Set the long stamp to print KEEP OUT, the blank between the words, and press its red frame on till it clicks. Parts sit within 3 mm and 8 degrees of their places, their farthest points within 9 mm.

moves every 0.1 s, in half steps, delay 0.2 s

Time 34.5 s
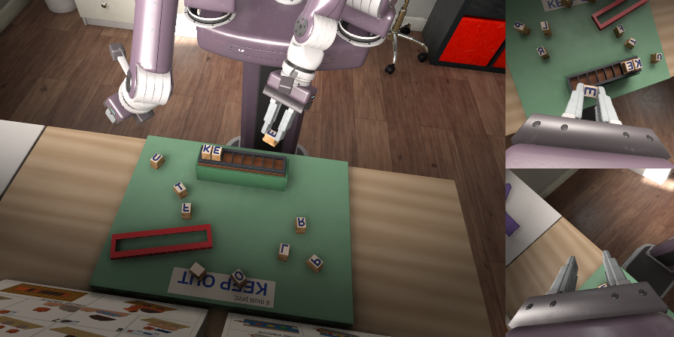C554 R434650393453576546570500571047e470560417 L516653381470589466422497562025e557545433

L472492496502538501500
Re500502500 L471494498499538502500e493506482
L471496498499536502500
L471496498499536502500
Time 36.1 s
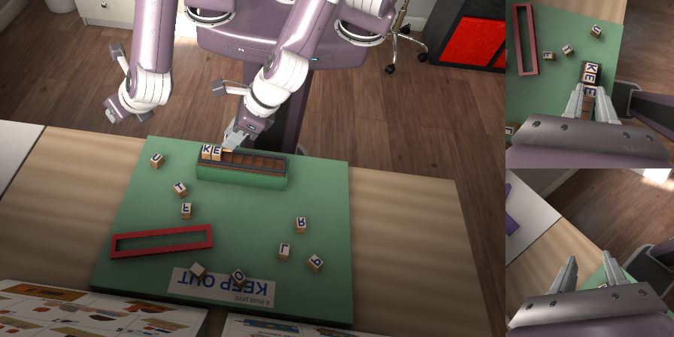C554 R434650393453576546570500572047e470560417 L493658379457590505513501599025e547556416

hold
L500500503
hold
L502498501
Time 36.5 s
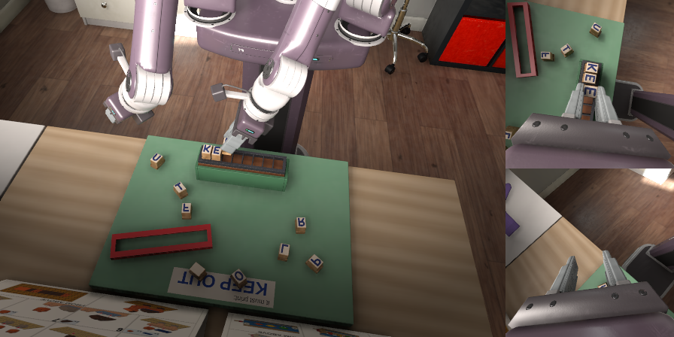C554 R434650393453576546570500571047e470560417 L493659379456590505513501599025e546557415

hold
hold
hold
L503498502
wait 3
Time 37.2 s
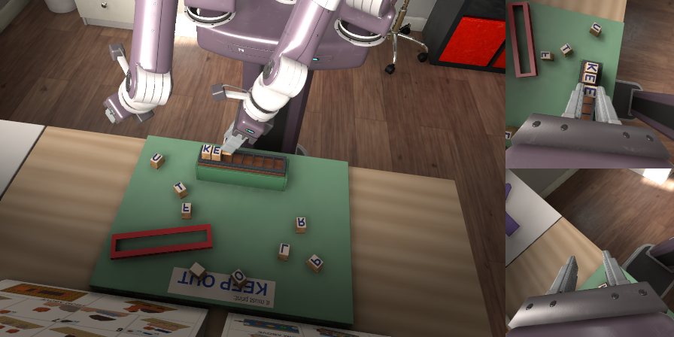C554 R434650393453576546570500571047e470560417 L493659379456590505513501599025e546557415

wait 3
L500504500
L500510500
L500514500
L500518500
L499516502
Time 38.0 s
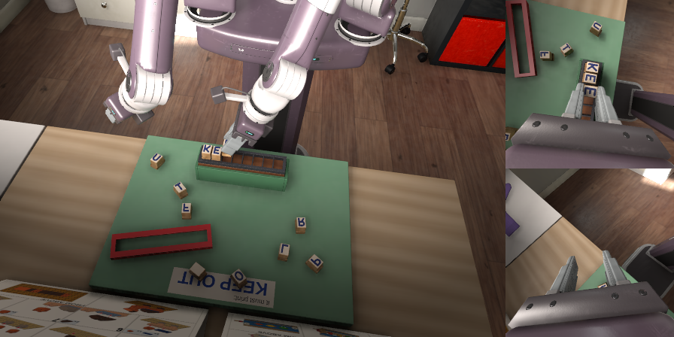C554 R434650393453576546570500571047e470560417 L493661379457590505513501599025e546559414

L500514503
L502514501
L502512501
L502510501
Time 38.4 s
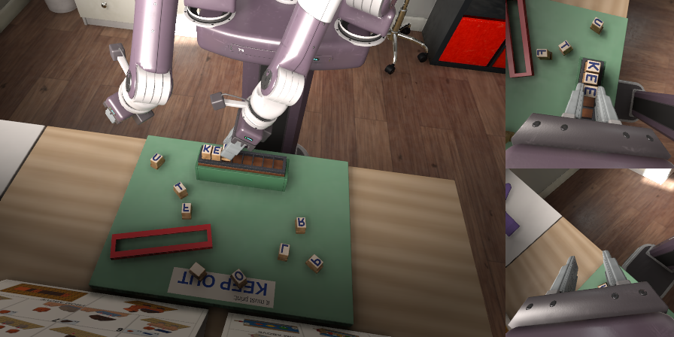C554 R434650393453576546570500571047e470560417 L493665379457590505513501599025e545561413

L502510501
hold
hold
hold
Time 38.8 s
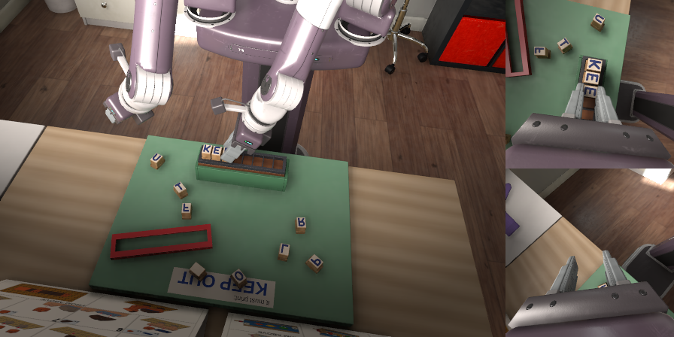C554 R434650393453576546570500571047e470560417 L493667379456590505513501599025e544563413

L500498503500500500523
hold
hold
hold
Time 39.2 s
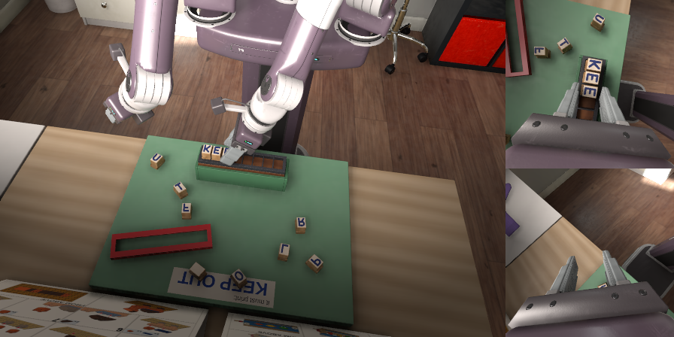C554 R434650393453576546570500571047e470560417 L493667379457590505513501599048e544563413

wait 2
L503486500
L505474496
L515470484499492504500
L530472468498484506500
L542478452498478509500
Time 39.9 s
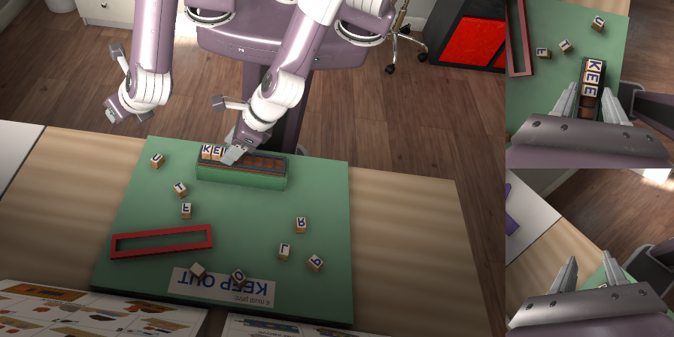C554 R434650393453576546570500571047e470560417 L493664378456590504512501599048e546560413

L548484441497474510500
L550490435497472510500
L553496435497470510500
L553500435495470509500
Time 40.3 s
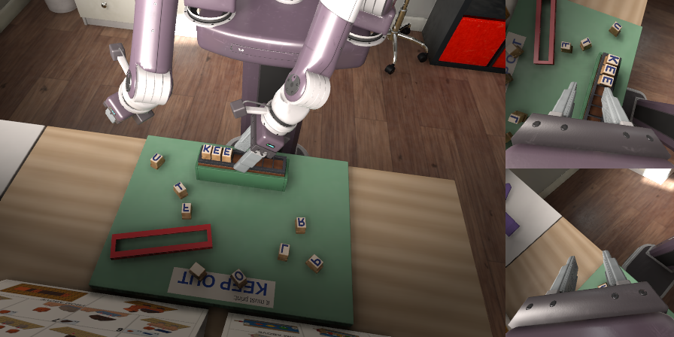C554 R434650393453576546570500571047e470560417 L503659366450586495494503600048e554560412

L554502433495470509500
L554504433497470508500
L553508435497470508500
L553510435495470509500
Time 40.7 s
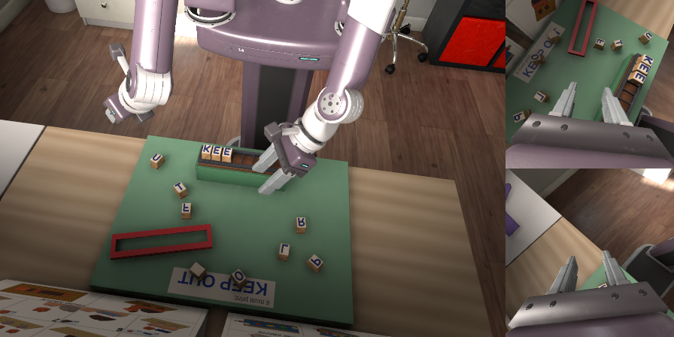C554 R434650393453576546570500571047e470560417 L514660351446582481472503596048e560563408

L554512436495470509500
L556514434494468511500
L552518436494470508500
L549524439495472506500
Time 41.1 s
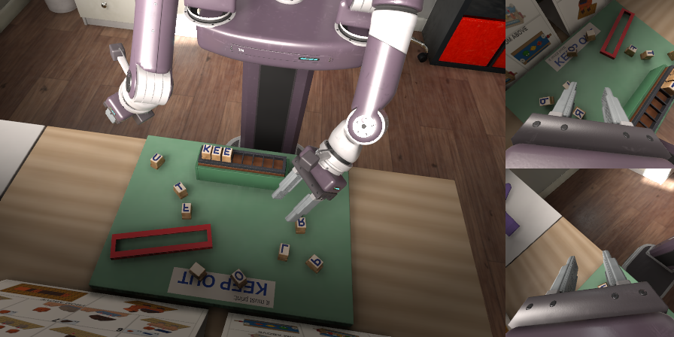C554 R434650393453576546570500571047e470560417 L526662337446578467451502587048e566569403

L545526444495472506500
L540530455495476506500
L528530466496482505500
L517526481498490503500
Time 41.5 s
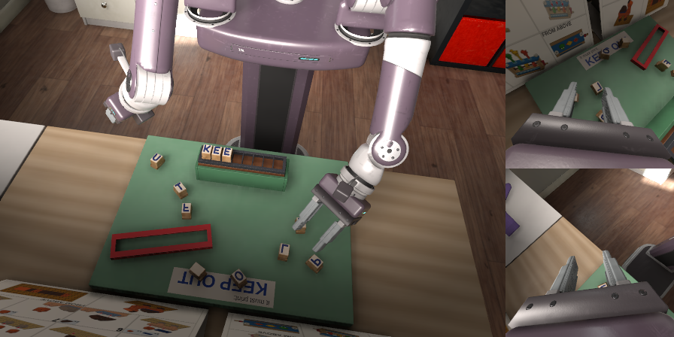C554 R434650393453576546570500572047e470560417 L537668323450573454433501575048e569578399

L508520493499496502500
L503512500500498500500
hold
L499500502
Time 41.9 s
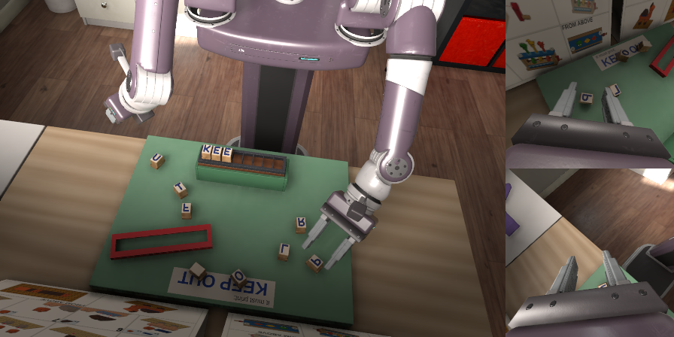C554 R434650393453576546570500572047e470560417 L540673320451572450429500570048e570582397

hold
hold
hold
hold
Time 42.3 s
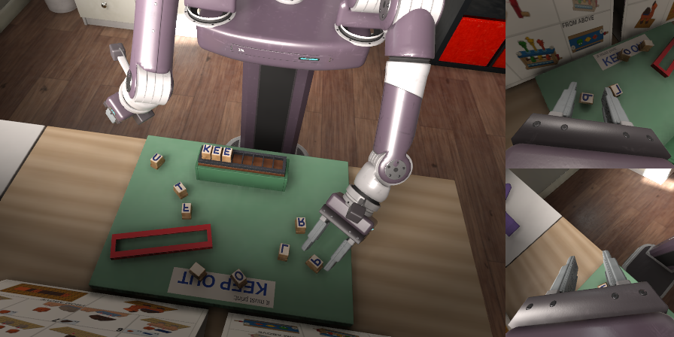C554 R434650393453576546570500571047e470560417 L540674319452572450429501570048e570583397

hold
hold
L499498502
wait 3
L500506503500500500489
L500514500
L500520500497498500500
L500522500
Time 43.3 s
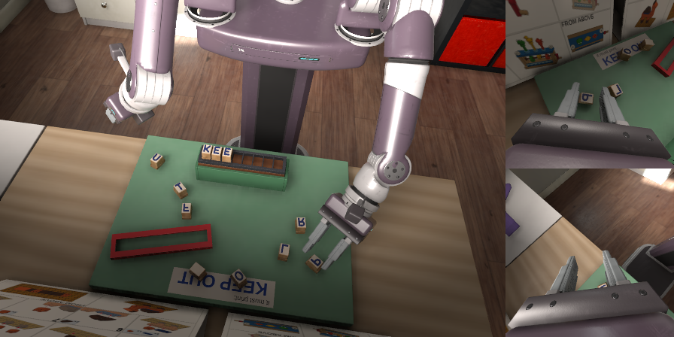C554 R434650393453576546570500571047e470560417 L540676319452572450429500570037e570584396

L500522503
L500516503
L502510501
L500504500
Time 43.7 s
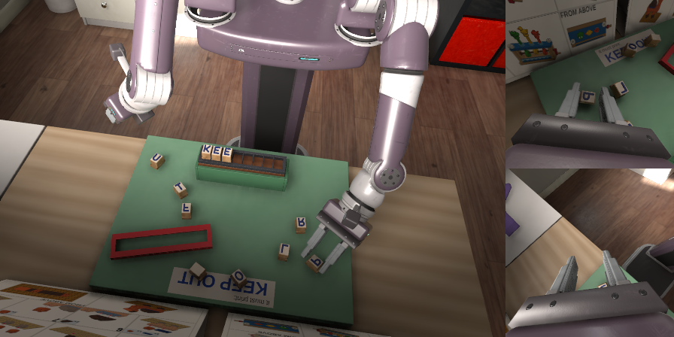C554 R434650393453576546570500571047e470560417 L540681319452571449428501570037e570589396

hold
hold
L500498503500500500484
hold
hold
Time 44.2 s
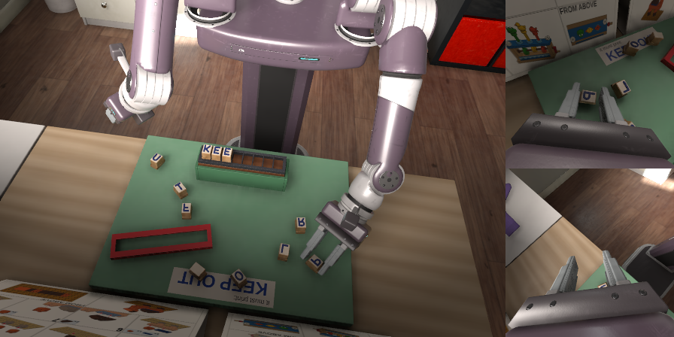C554 R434650393453576546570500571047e470560417 L540681319452571449428501570037e570589396

hold
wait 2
L500484503
L499468504
L493452512500506500500
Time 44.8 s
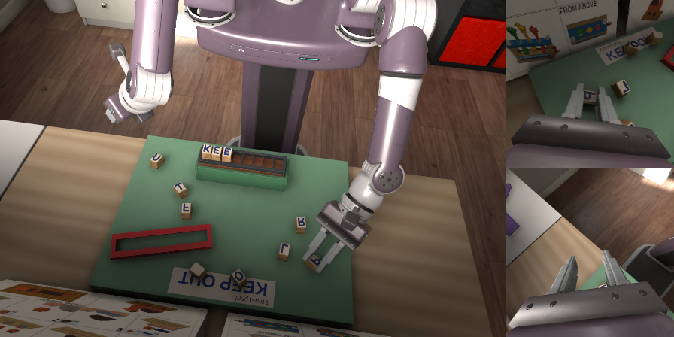C554 R434650393453576546570500571047e470560417 L540680319452571449428501569025e570588396

L485442523500510500500
L471438538499518502500e496452532
L459440554499526502500
L452446566500530503500
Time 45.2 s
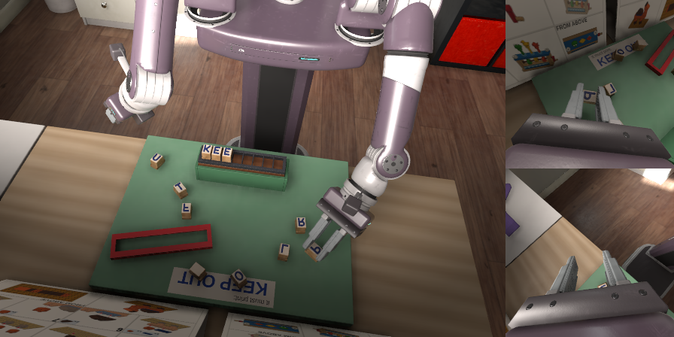C554 R434650393453576546570500571047e470560417 L537669324448571452433502574025e569579401

L450458572500532503500
L446466577502536501500
L446472577502536501500
L446476577502536501500
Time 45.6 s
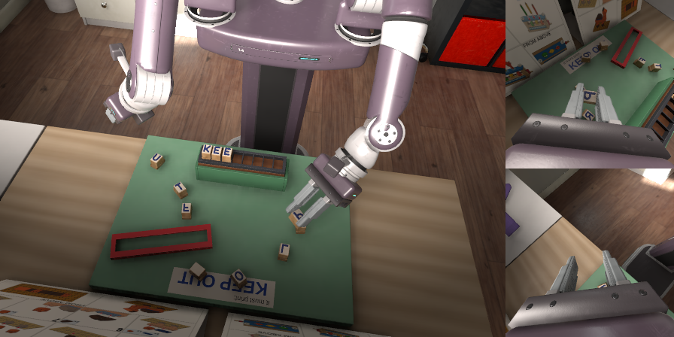C554 R434650393453576546570500571047e470560417 L526659339438570465452502588025e567570408

L446482577503536500500
L445486579503536500500
L445488579502536501500
L448492578502534501500
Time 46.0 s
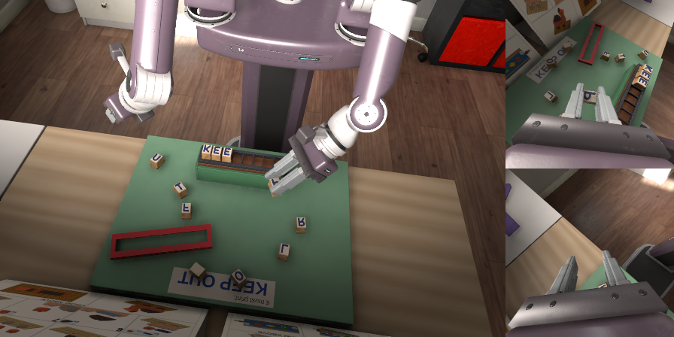C554 R434650393453576546570500571047e470560417 L514655355432571482476501597025e564565413

L448496578500534500500
L451500573500532500500
L458506564501528498500
L468510548501522498500
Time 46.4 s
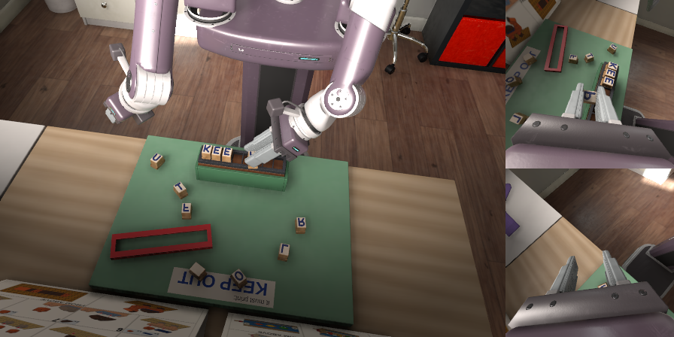C554 R434650393453576546570500571047e470560417 L502655371430571499500501600025e559563416

L479512534502516501500
L490510520
L497506508
hold
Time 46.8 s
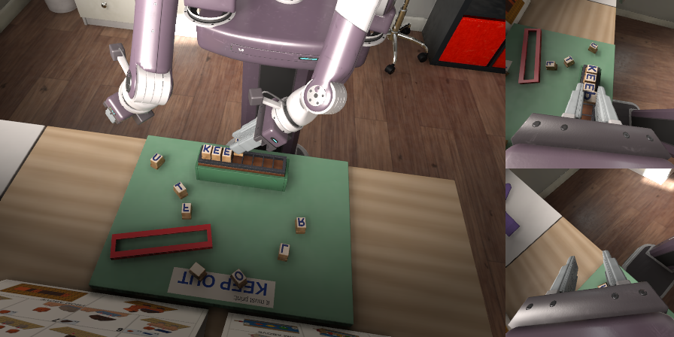C554 R434650393453576546570500571047e470560417 L497658379431572508512500599025e556565416

L500500503
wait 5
L502504501
L500510500
L500514500
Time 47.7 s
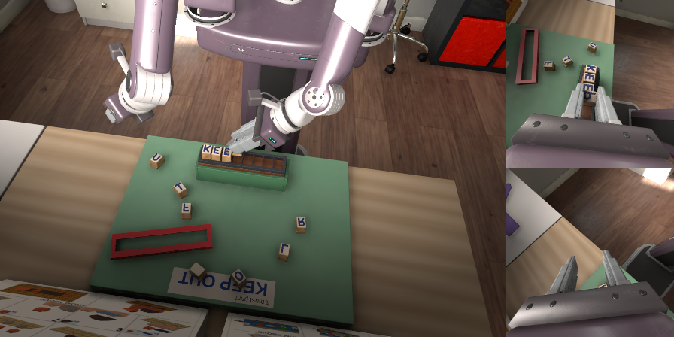C554 R434650393453576546570500571047e470560417 L497658379431571508512500599025e556566416

L502518501
L502518501
L502514501
L502512501
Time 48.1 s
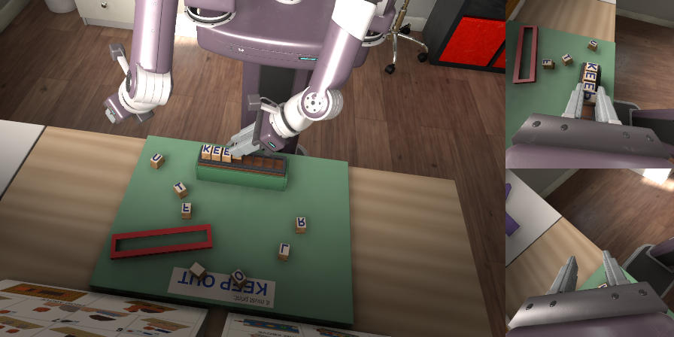C554 R434650393453576546570500571047e470560417 L497662378431571508512500599025e555568414

L502512501
L500512503
L500510503
L502504501
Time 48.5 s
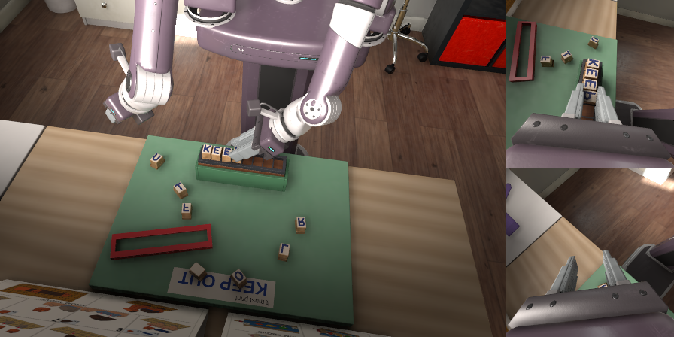C554 R434650393453576546570500571047e470560417 L497665378431571508512500599025e555570413

hold
hold
L502498501500502500523
hold
